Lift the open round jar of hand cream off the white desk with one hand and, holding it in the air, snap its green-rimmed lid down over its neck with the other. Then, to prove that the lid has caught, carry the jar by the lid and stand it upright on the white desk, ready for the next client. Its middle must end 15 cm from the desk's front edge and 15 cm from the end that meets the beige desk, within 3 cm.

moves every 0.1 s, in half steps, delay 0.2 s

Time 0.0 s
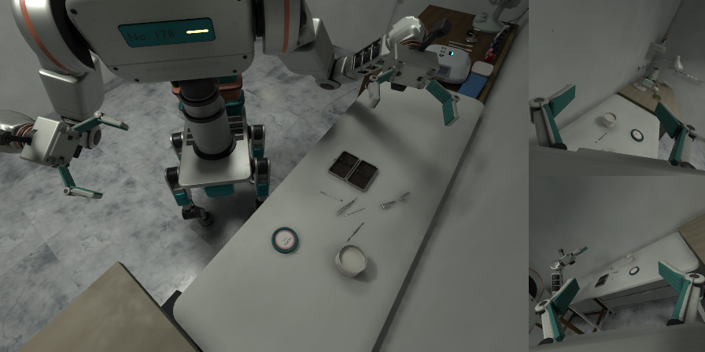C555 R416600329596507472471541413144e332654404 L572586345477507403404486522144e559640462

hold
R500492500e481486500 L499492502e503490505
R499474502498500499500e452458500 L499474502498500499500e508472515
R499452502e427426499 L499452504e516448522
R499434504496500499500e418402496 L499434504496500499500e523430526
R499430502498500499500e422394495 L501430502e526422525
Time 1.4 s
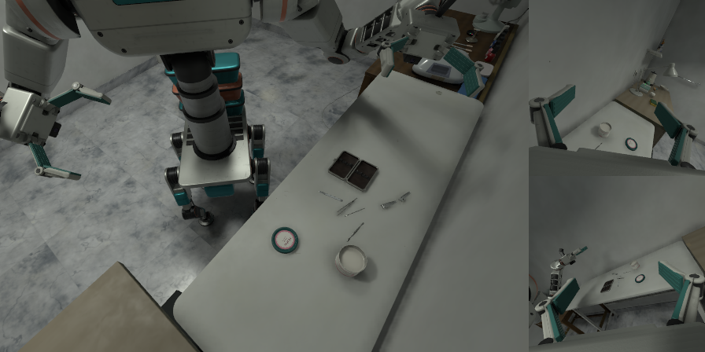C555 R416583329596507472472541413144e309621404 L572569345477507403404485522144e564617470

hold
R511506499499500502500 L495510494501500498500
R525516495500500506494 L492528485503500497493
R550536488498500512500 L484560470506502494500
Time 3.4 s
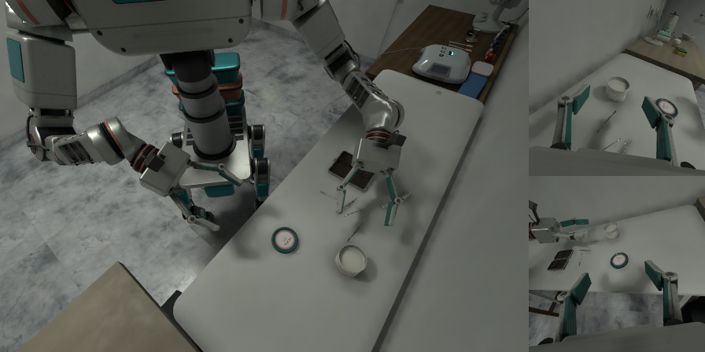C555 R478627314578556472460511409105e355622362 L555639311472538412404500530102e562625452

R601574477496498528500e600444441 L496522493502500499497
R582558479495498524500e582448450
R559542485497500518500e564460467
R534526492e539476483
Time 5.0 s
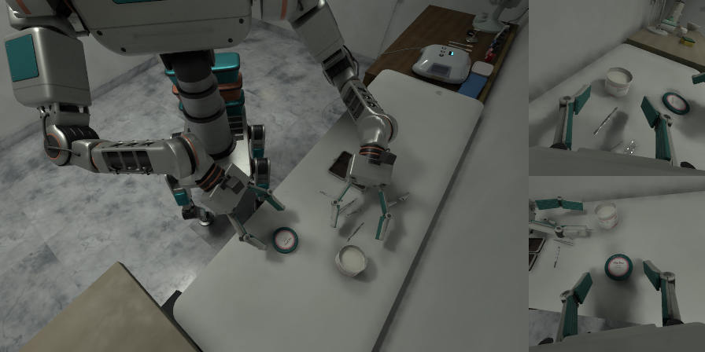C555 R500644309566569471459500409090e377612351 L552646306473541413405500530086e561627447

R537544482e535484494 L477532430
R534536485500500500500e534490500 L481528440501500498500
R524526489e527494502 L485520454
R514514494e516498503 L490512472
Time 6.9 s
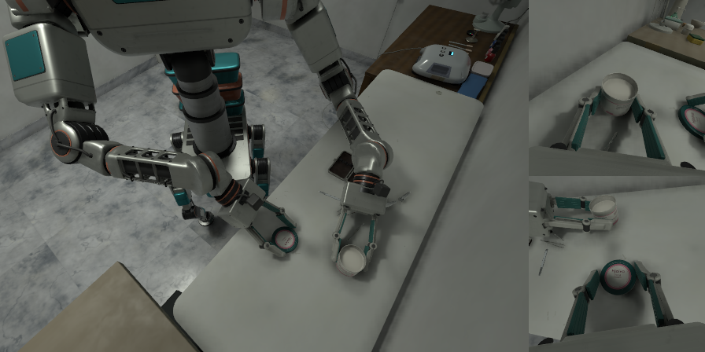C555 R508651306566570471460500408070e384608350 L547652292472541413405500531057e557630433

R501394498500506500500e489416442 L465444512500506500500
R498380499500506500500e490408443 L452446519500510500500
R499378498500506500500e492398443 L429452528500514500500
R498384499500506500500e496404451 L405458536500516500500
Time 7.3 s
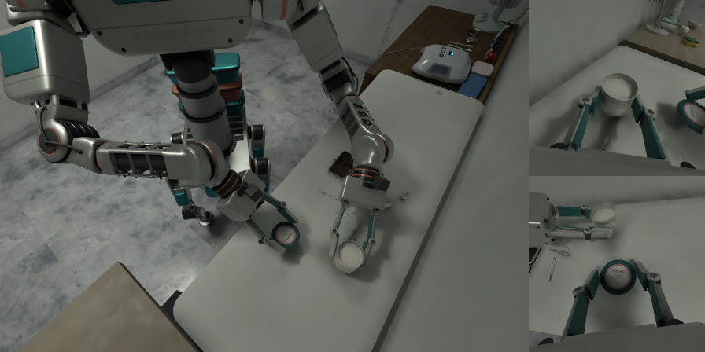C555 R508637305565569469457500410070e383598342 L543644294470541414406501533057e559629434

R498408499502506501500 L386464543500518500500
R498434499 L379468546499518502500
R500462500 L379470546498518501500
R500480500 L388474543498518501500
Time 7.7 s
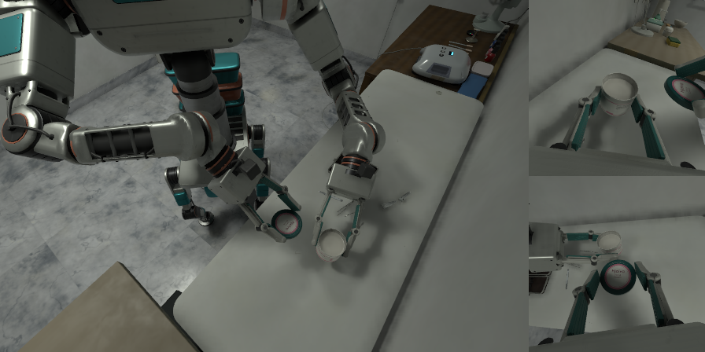C555 R507622305564569467454500411070e382586336 L530639299464542417408501540057e558630436

L410480535500514500500
L435486526500510500500
L462490515
L481494507
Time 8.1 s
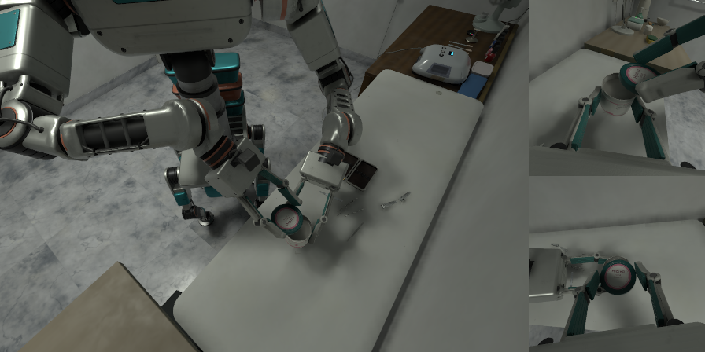C555 R507619305564569467454500411070e383584335 L512635306457541420412501548057e556631438

hold
L498500499500502500500
L500500500
hold
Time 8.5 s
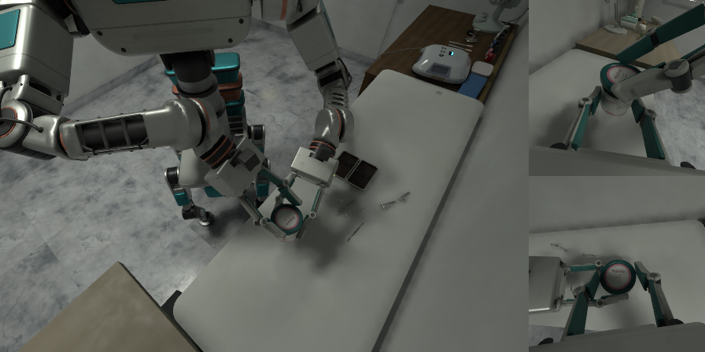C555 R507619305564569467454500411070e383584335 L510634307455541420413501549057e556631438

hold
R502508499
R502516499
R502522499
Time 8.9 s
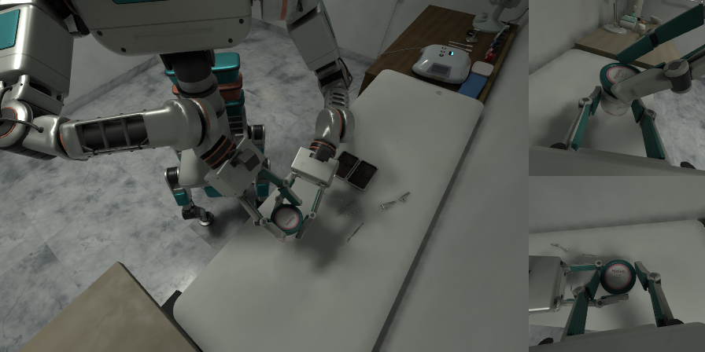C555 R508619305564569467454500411070e383584336 L510634307455541421413501550057e556631438

R502526499
R502526501
R502526501
R502526501
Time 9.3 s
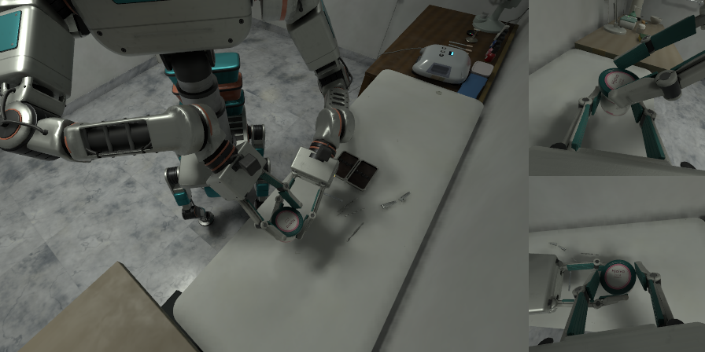C555 R508622305564570467454500411070e383586336 L510634307455541421413501550057e556631438

R500530500
R500534500
R498536499
R498534499
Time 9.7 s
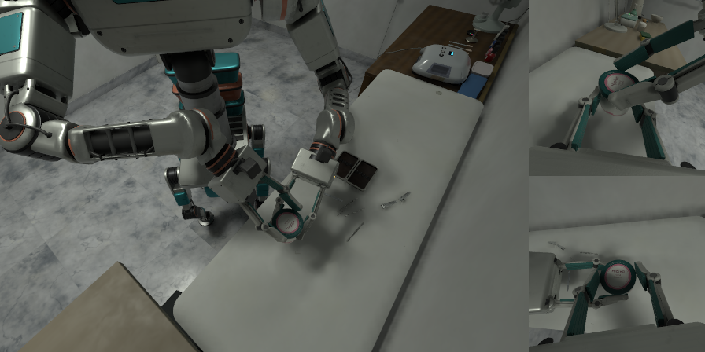C555 R508625305565569467454501411070e383588337 L510636307455542421413500549057e556631438

hold
hold
R500524500
hold
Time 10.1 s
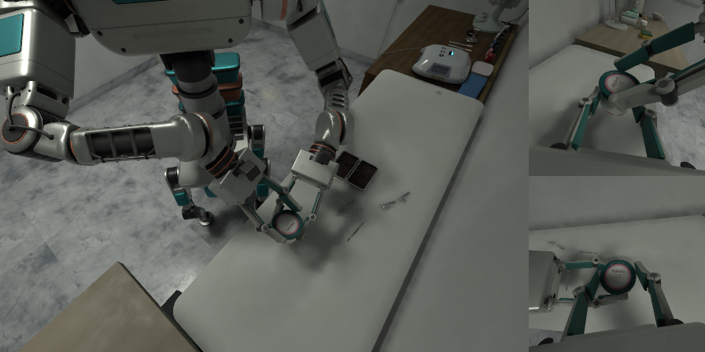C555 R508626305565568467454501411070e382589337 L510637307456543421413500549057e556631438

hold
R500516500
R500506500
R501494498
R501484498
R501480498
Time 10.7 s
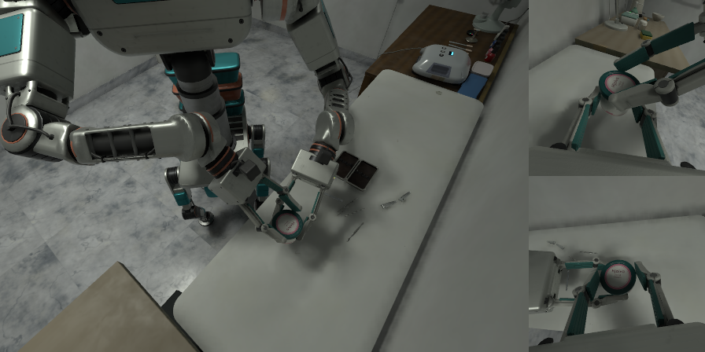C555 R508625305565569467454500411070e382588337 L510636307455542421413500549057e556631438

R500476500
hold
R502486501
hold
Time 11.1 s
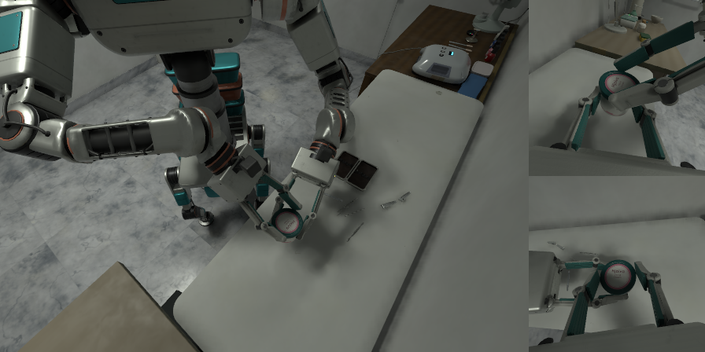C555 R508622305564570466454500411070e383586336 L510634306455541421413500550057e556631437

hold
hold
hold
L500500500
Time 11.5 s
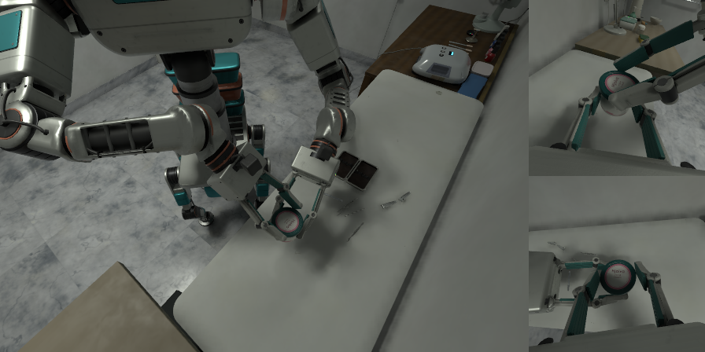C555 R508622305563570466454499411070e383585336 L510633306455541421413501550057e557631437

hold
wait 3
R500498500 L500500500
hold
hold
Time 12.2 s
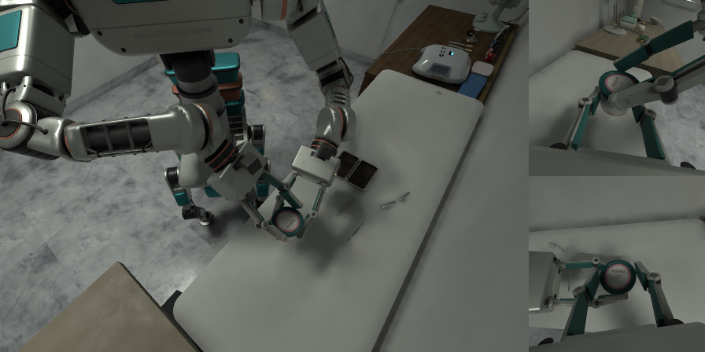C555 R508621305564570467454500411070e383585336 L510632306455541421413501550057e557631437

hold
hold
L500500500
hold
hold
hold
L500500500500500500525
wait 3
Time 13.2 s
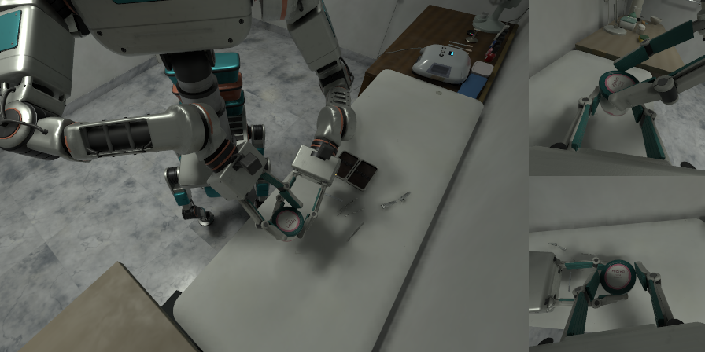C555 R508621305564569467454500411070e383585336 L510632306455541421413501550057e557630437

hold
hold
L501500502
L503504509
R499500498 L508506523
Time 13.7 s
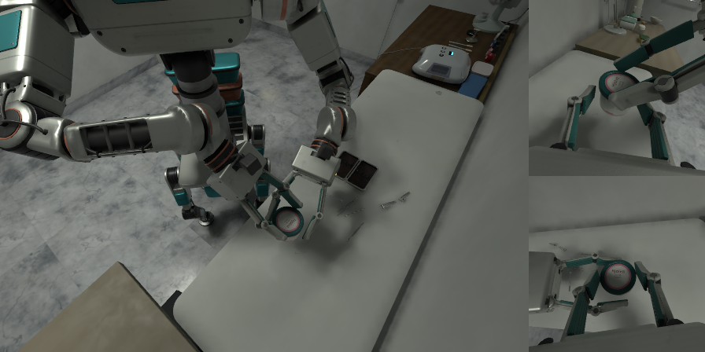C555 R508621305564569467454500411070e383585336 L510632306455541421413501550082e557630437

R493500488 L520500544
R482500469500502500500 L533488564500500500506
R466504439500504500500 L544472581
R452508412500508500500 L550460589500500500515
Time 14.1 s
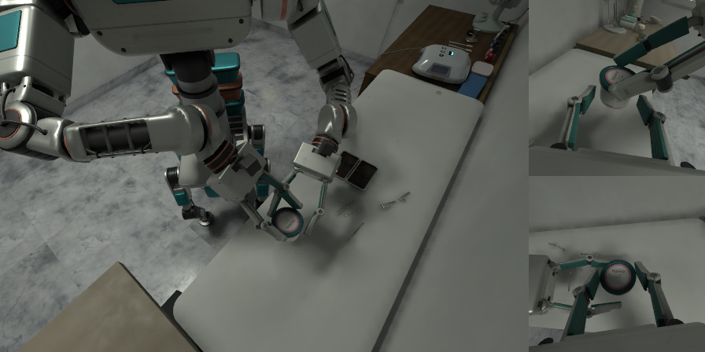C555 R507621302564570467453500412070e383585336 L514632313455541421413501550082e559629443

R442518390500512500500 L549450586
R436526380500516500500 L543448578500500500503
R436536380500518500500 L532456560
R439546387500518500500 L521468540
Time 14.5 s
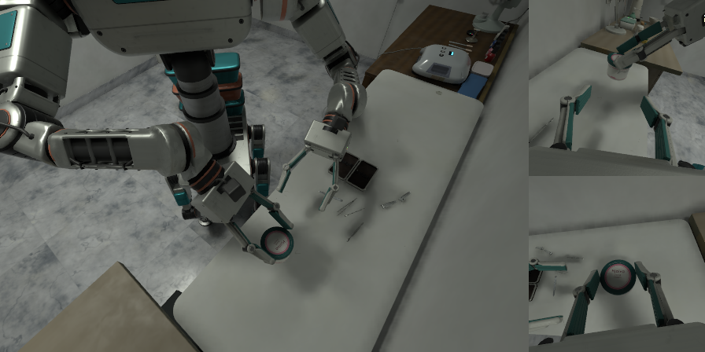C555 R498624286561570463448501415070e378585335 L521625326455541421413501549100e565622457

R452564412500514500500 L512482522
R467576438
R483572468
R492560485
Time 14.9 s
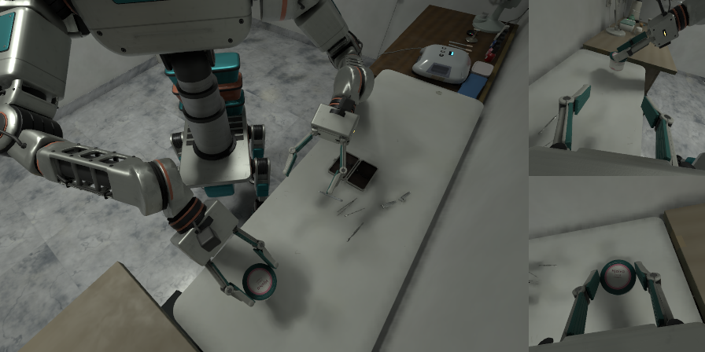C555 R492632273559570460443501418070e377588336 L523622330455541421413501549099e567619462

R497544495
R498532499
R500520500
hold
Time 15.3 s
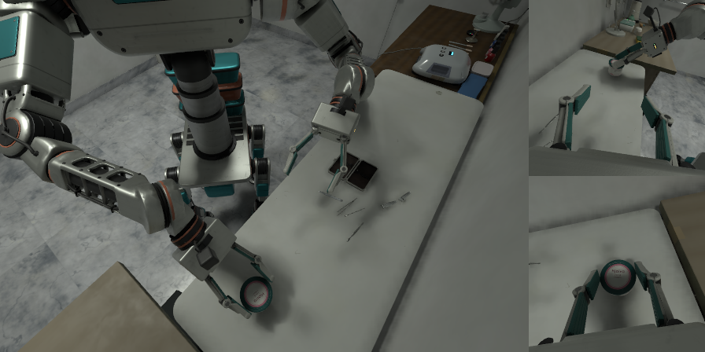C555 R491640271559570459442501419070e378592338 L523622330455541421413501549099e567619462

hold
hold
R500502500500500500520
hold
hold
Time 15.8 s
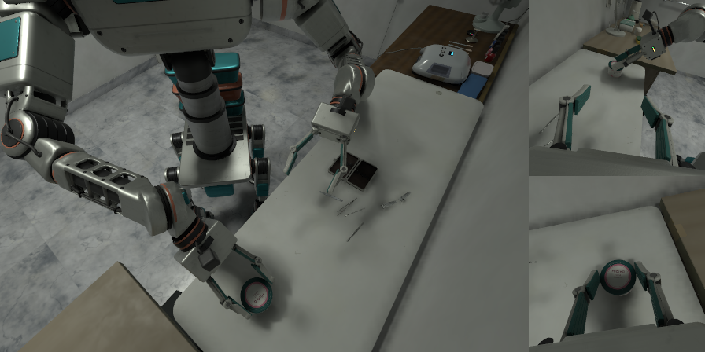C555 R491641271559570459442500419070e378592338 L523622330455541421413501549100e567619462

hold
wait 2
R499498502
R494488505
R484472510500500500505
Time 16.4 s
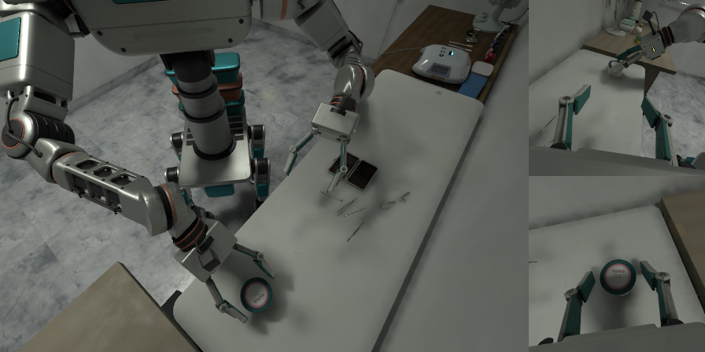C555 R491641271559570459442500419090e378593338 L523622330455541421413501549100e567619462

R471446520
R458424529500500500508
R450408535
R447406536
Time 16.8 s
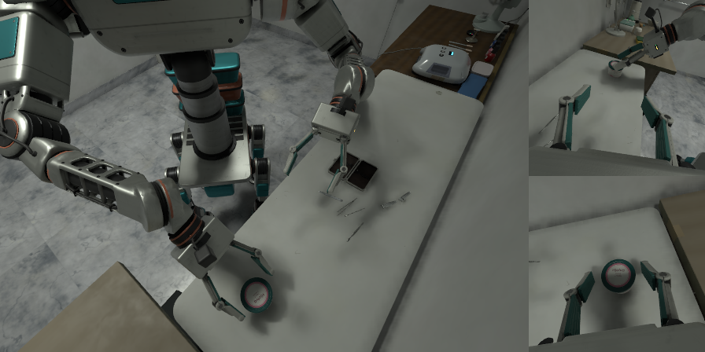C555 R487635274559570458442500419098e372590337 L523622330455541421413501549100e567619462

R455420530
R468442524
R481466513
hold
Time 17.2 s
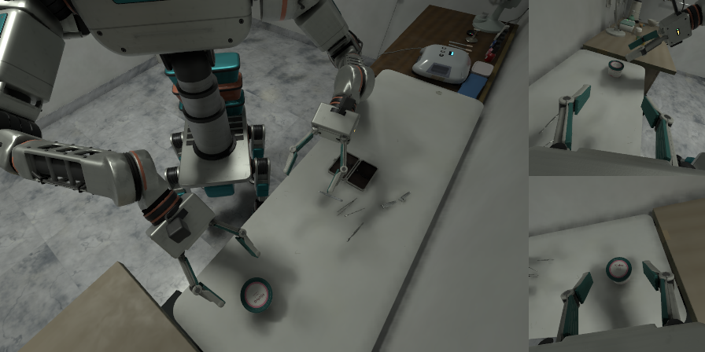C555 R480622279559569458442500419098e363585334 L523622330455541421413501549100e567619462

hold
hold
hold
hold
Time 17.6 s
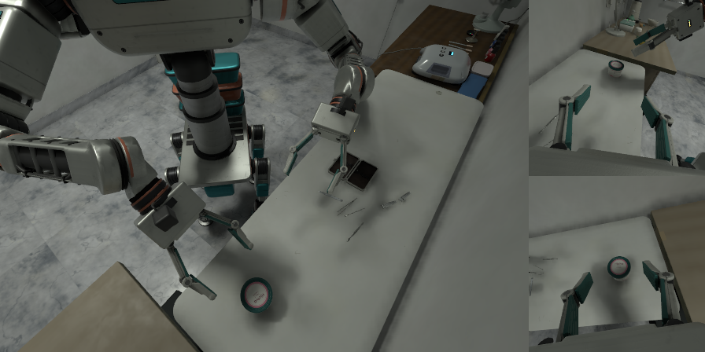C555 R479620279559570458442500419098e361584334 L523622330455541421413501549099e567619462

hold
hold
hold
hold
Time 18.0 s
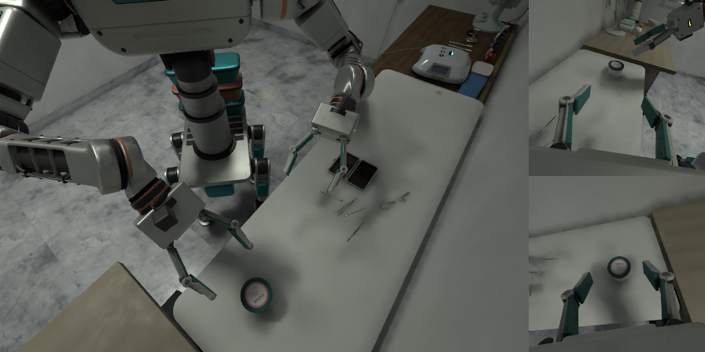C555 R479620279559570459442500419098e361584334 L523622330455541421413501549100e567619462

hold
hold
hold
hold
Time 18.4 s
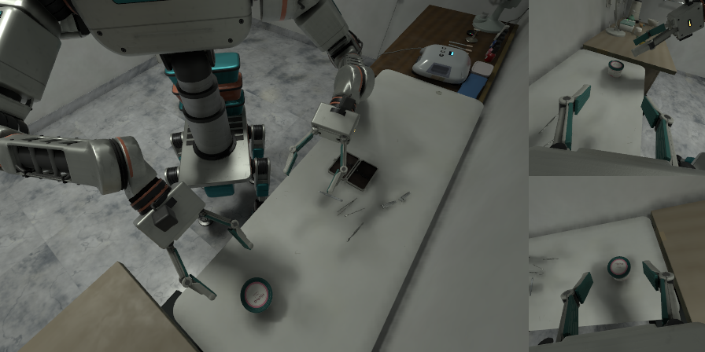C555 R479620279559570459442500419098e361584334 L523622330455541421413501549100e567619462

done
